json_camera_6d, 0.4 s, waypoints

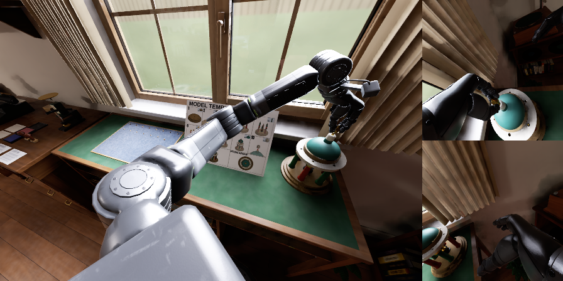R 622 180 325, -44 1 90, 83 -38 41, 96, tips 15 -12 123, 21 106 124, 4 106 125, -13 107 122, -28 104 102. L 422 -41 471, 11 78 61, -98 18 -7, 10, tips 15 -33 124, 24 -57 126, 6 -58 125, -10 -43 56, -22 -42 50. Base. Head 54 41. Camera 583, -5 -73 -68
{"right": {"position": [0.622, 0.180, 0.325], "rotation": [-0.347, -0.924, -0.159, 0.829, -0.382, 0.409], "gripper": 0.096, "thumb": [0.015, -0.012, 0.123], "index": [0.021, 0.106, 0.124], "middle": [0.004, 0.106, 0.125], "ring": [-0.013, 0.107, 0.122], "little": [-0.028, 0.104, 0.102]}, "left": {"position": [0.422, -0.041, 0.471], "rotation": [0.163, 0.593, -0.789, -0.981, 0.183, -0.065], "gripper": 0.010, "thumb": [0.015, -0.033, 0.124], "index": [0.024, -0.057, 0.126], "middle": [0.006, -0.058, 0.125], "ring": [-0.010, -0.043, 0.056], "little": [-0.022, -0.042, 0.050]}, "base": [0.000, 0.000, 0.000], "head": [0.938, 0.714]}

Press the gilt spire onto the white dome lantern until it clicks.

{"right": {"position": [0.622, 0.180, 0.325], "rotation": [-0.348, -0.924, -0.158, 0.829, -0.382, 0.408], "gripper": 0.096, "thumb": [0.015, -0.012, 0.123], "index": [0.021, 0.106, 0.124], "middle": [0.004, 0.106, 0.125], "ring": [-0.013, 0.107, 0.122], "little": [-0.028, 0.104, 0.102]}, "left": {"position": [0.422, -0.033, 0.479], "rotation": [0.163, 0.592, -0.790, -0.981, 0.184, -0.064], "gripper": 0.000, "thumb": [0.018, -0.053, 0.117], "index": [0.021, -0.042, 0.120], "middle": [0.006, -0.050, 0.121], "ring": [-0.010, -0.043, 0.056], "little": [-0.021, -0.041, 0.051]}, "base": [0.000, 0.000, 0.000], "head": [0.938, 0.714]}
